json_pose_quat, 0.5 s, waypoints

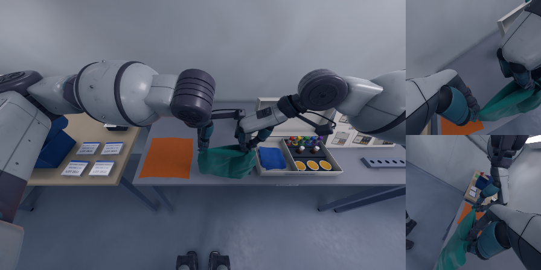R 423 -160 271, 0 0 -100, 16 99 0, 0, tips 24 51 153, 36 65 155, 6 60 154. L 428 -5 266, -23 -1 -97, -97 0 23, 0, tips 17 -50 153, 29 -61 154, 7 -62 156. Base. Head 0 50. Camera 136 0 670, 64 0 -77, 0 -100 0
{"right": {"position": [0.423, -0.160, 0.271], "rotation": [0.001, -0.083, -0.997, 0.002], "gripper": 0.000, "thumb": [0.024, 0.051, 0.153], "index": [0.036, 0.065, 0.155], "middle": [0.006, 0.060, 0.154]}, "left": {"position": [0.428, -0.005, 0.266], "rotation": [0.086, 0.703, -0.701, -0.081], "gripper": 0.000, "thumb": [0.017, -0.050, 0.153], "index": [0.029, -0.061, 0.154], "middle": [0.007, -0.062, 0.156]}, "base": [0.000, 0.000, 0.000], "head": [0.000, 0.873]}

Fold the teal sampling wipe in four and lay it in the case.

{"right": {"thumb": [0.025, 0.080, 0.141], "index": [0.029, 0.047, 0.146], "middle": [0.007, 0.051, 0.149]}, "left": {"thumb": [0.025, -0.080, 0.141], "index": [0.029, -0.041, 0.145], "middle": [0.006, -0.050, 0.149]}, "head": [-0.002, 0.873]}
